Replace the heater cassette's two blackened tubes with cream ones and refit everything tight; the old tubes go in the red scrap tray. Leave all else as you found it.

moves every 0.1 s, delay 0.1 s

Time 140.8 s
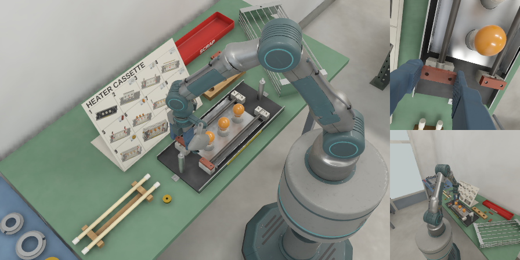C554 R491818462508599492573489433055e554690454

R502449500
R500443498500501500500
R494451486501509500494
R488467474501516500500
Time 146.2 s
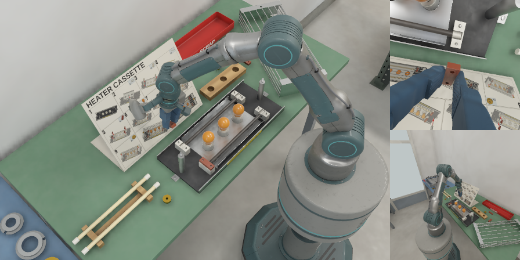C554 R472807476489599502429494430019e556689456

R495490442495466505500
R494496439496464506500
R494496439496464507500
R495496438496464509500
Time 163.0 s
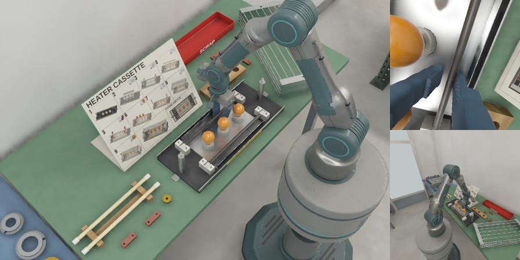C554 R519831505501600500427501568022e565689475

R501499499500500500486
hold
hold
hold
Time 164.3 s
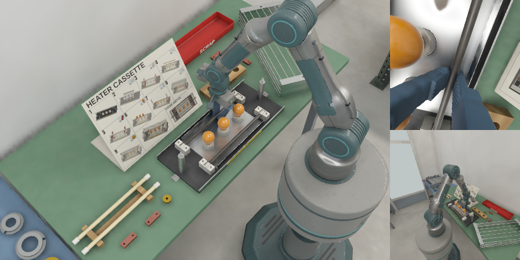C554 R519831505500600500426500568011e564689475

hold
R501489500
R501478500
R501465500
R501456499
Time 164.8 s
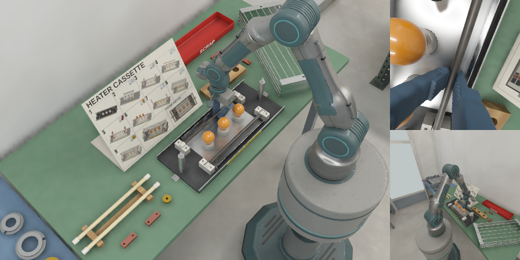C554 R519828505500600500426500568011e567687473

R501444499
R501437500500499500500
R500435506500494500500
R498440514500487500500
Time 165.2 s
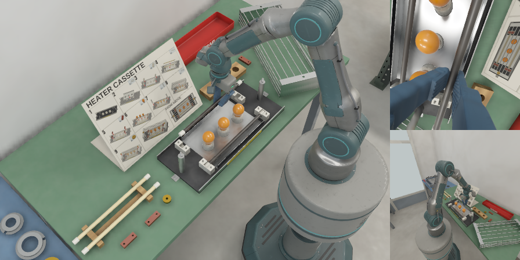C554 R519807505500600501426499567011e579679465

R494461527500474500500
R491483539500462501500
R490498546501455501500
R490500548502454502500
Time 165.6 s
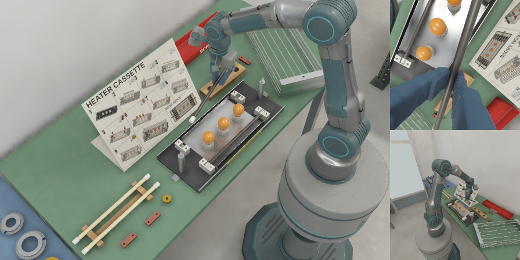C554 R517790515499600500408499539011e583678465

R491500546503454502500
R491500546503455502500
R490500546503455501500
R490500546503454501500
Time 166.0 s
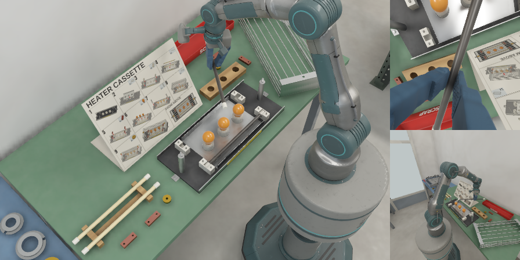C554 R512791536496600501405497468011e576685479

R490500546503454501500
R491500546503455502500
R490500546504455502500
R490500545504454501500
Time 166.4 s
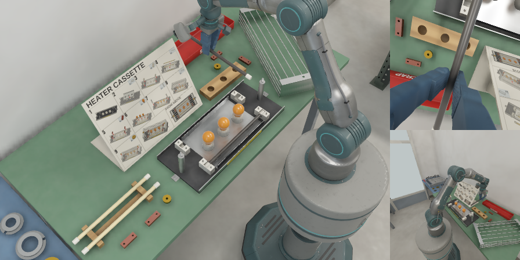C554 R507791555494600501444497417011e571693491

R490500545505454501500
R490500545505455501500
R490500546505455501500
R490500545505455501500
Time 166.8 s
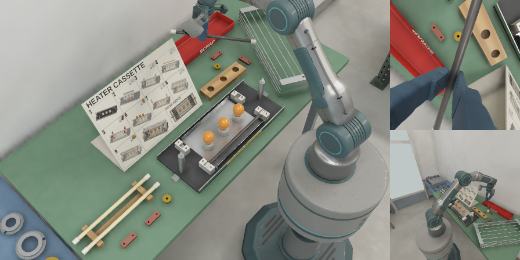C554 R503792572491600501498501400011e567702500

R490501545506454501500
R490504543506456501500
R492521536505464500500
R494541526504474500500
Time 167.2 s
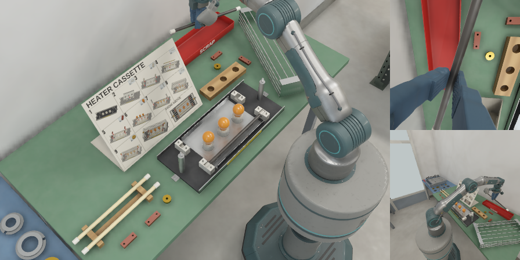C554 R499793593489599501564508423011e561725516

R497552513503486500500
R499550503502495501500
R501539498
R501527497
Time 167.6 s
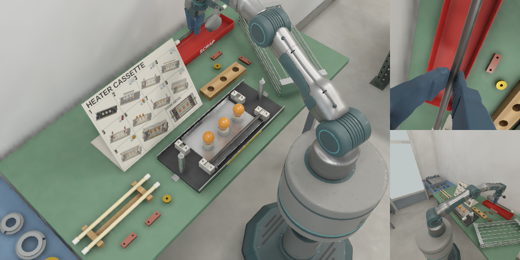C554 R497814598488599501576510436011e559734520

R500512498
R500503498
hold
hold
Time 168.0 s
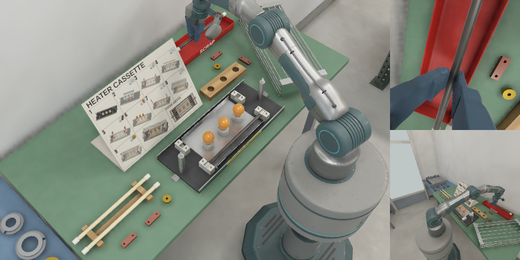C554 R497819598488599502576510436011e559735520

hold
hold
R500498497
hold
R501498497
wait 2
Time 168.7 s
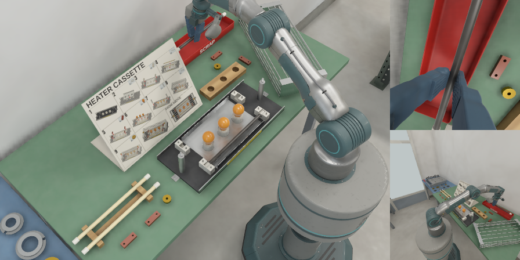C554 R497819598488599502576510436011e559734520

hold
R499506502501501500500
R499515506501502500500
R499523505500502500500
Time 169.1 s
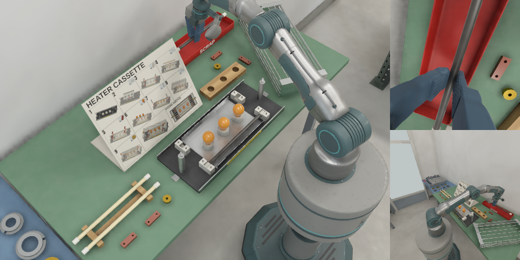C554 R497822599488599502575511435011e559737521

R500525501
R501520498
R501513498
R501506499
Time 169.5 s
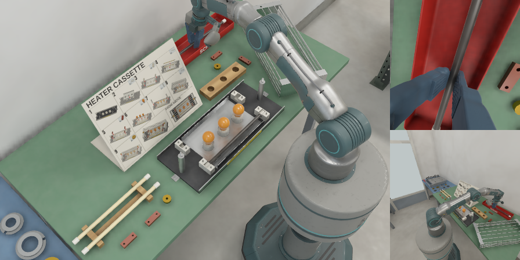C554 R497830600488599502575510434011e558742522

hold
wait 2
R500498498500500500510
R500498498500500500506
hold
